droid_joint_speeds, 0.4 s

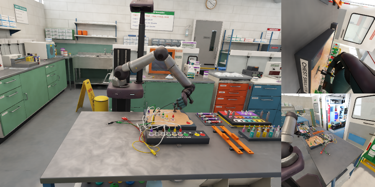R joints -64 61 23 79 109 -102 -102, 312 375 68, 16 -87 -47, 98 18 1, 0, tips 18 35 106, 19 55 108, 6 45 63, -10 43 56, -22 42 51. Torso joints 700. Base. Camera 1384 43 506, -95 9 -30, 7 100 5

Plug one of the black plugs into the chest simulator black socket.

[-0.01, 0.04, 0.00, -0.03, 0.00, 0.00, 0.01, 1.00, 0.005, 0.031, -0.025, 0.007, -0.026, -0.026, 0.000, 0.000, 0.000, 0.000, 0.000, 0.000, 0.000, 0.000, 0.000, 0.000, 0.000, 0.000, 0.000]
